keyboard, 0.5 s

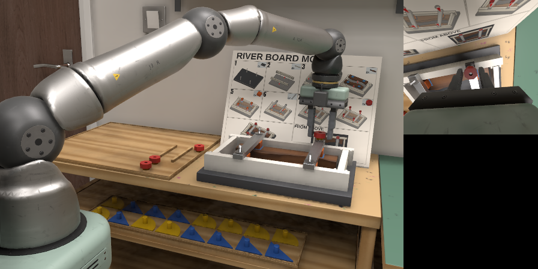R 310 276 1021, 0 100 0, 87 0 -49, 38. Base. Camera 375, 0 27 96, 100 -2 0

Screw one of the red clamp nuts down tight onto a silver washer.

> q23
